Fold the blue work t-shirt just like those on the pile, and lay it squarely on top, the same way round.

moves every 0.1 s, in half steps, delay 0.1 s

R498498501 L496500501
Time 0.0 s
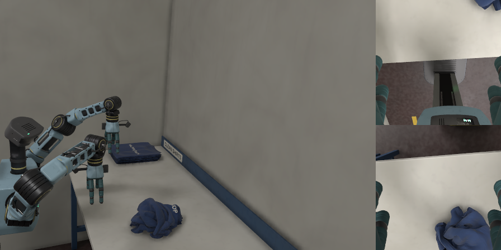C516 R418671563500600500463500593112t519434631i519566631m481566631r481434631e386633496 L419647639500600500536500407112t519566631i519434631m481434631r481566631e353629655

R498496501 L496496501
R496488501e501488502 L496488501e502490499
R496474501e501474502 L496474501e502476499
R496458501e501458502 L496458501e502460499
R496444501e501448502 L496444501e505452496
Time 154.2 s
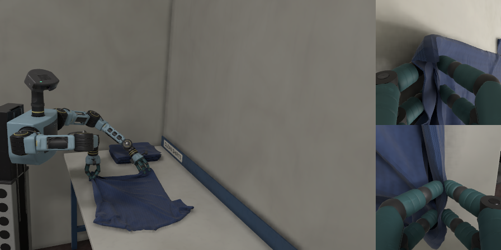C516 R379718699500600500407500464000t519498631i519511632m481509633r481494632e387639627 L453726749566561456525427436000t519504631i519489633m481493632r481505631e351656790

R495532498
R495532498
R496532495
R494532496
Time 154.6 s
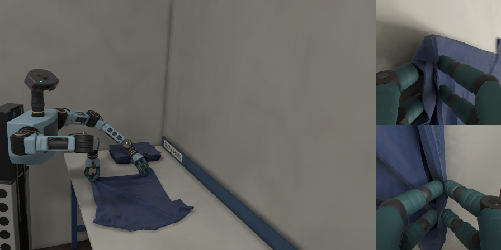C516 R379723699500600500407500464000t519498631i519511632m481509633r481494632e387642628 L453726749566561456525427436000t519504631i519489633m481493632r481505631e351656790

R497532497
R497524497
hold
hold
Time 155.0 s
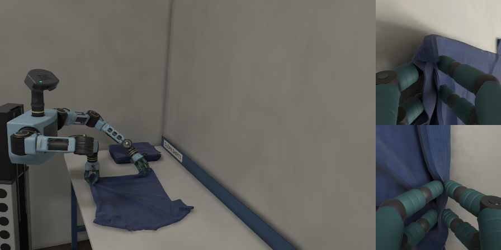C516 R378728699500600500407500464000t519498631i519511632m481509633r481494632e386644628 L453726749566561456525427436000t519504631i519489633m481493632r481505631e351656790

R497502499
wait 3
Rt500525483i500460471m500460470r500537471
Rt500515490i500469481m500470480r500527481
R499496498t500488500i500498496m500499496r500497497
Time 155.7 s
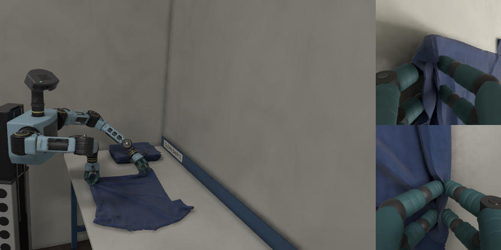C516 R378728699500600500407500464000t519498631i519511632m481509633r481494632e386645628 L453726749566561456525427436000t519504631i519489633m481493632r481505631e351656790

Rt500464501i500526499m500528499r500469500
Rt500465501i500534499m500535499r500463499
Rt500470499m500533499r500466499
Rt500487499i500516499m500517499r500483499
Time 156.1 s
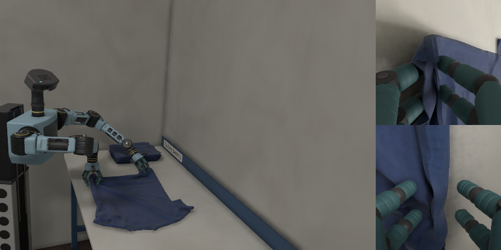C516 R378728699500600500407500464051t518466632i519533632m481533632r481467632e386645628 L453726749566561456525427436000t519504631i519489633m481493632r481505631e351656790

Rm500506499
Rm500501500r500499500
hold
R497498497
R497496497
R499494496
R499486496
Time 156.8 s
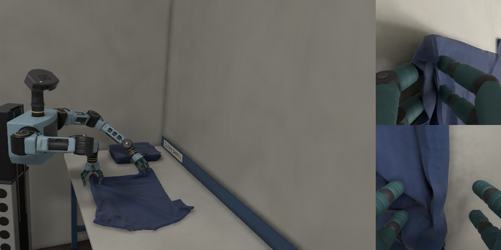C516 R378728699500600500407500464070t518457631i519543631m481543631r481457631e386645628 L453726749566561456525427436000t519504631i519489633m481493632r481505631e351656790

R500478496
R500468496e500476494
R502460493
R502458493
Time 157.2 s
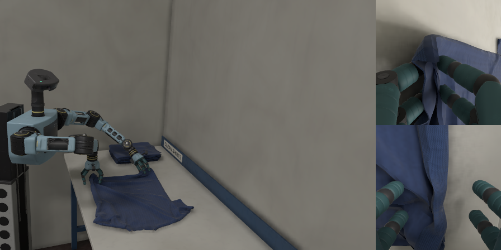C516 R379725699500600500407500464070t518457631i519543631m481543631r481457631e387643627 L453726749566561456525427436000t519504631i519489633m481493632r481505631e351656790

R502456493
R502456495
R502456495
R502456495
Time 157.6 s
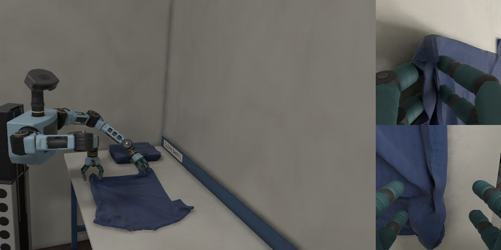C516 R379718698500600500407500464070t518457631i519543631m481543631r481457631e387638626 L453726749566561456525427436000t519504631i519489633m481493632r481505631e351656790

R502456493
R502456493
R500456494
R500466496
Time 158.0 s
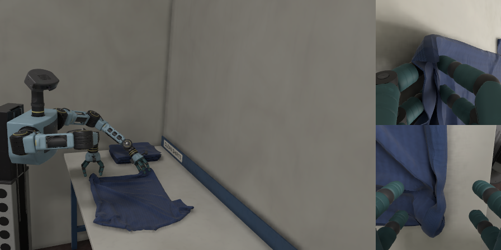C516 R380711697500600500407500464070t518457631i519543631m481543631r481457631e387635624 L453726749566561456525427436000t519504631i519489633m481493632r481505631e351656790

hold
hold
hold
hold
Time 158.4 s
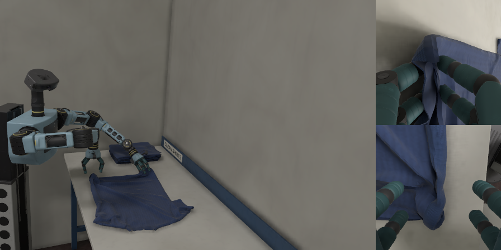C516 R380707697500600500407500464070t518457631i519543631m481543631r481457631e387633623 L453726749566561456525427436000t519504631i519489633m481493632r481505631e351656790

L497496499t500475484i500540471m500536473r500466475
Lt500489492i500525485m500521486r500482487
L498494501t500510499i500500496m500496497r500506498
L498494501t500520500i500487498m500483499r500519500
L496494501t500521501i500483499m500481500r500521501
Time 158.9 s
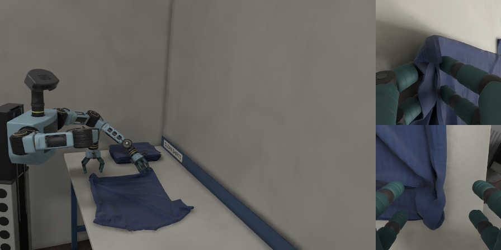C516 R380707697500600500407500464070t518457631i519543631m481543631r481457631e387633623 L453726750566561456525427436003t519509630i519490631m481490631r481508630e351656790

L496494501m500484500r500517501
L495494504t500504500i500493500m500493500r500507500
L493492509i500499500m500499500r500501500
L490488517
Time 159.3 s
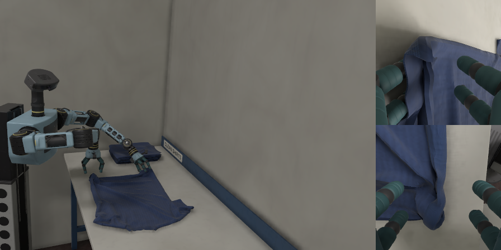C516 R380707697500600500407500464070t518457631i519543631m481543631r481457631e387633623 L453725750566561456525427436036t519526631i519474631m481474631r481526631e351656790

L485484523t500499500
L484482530
L483480533
L483480533
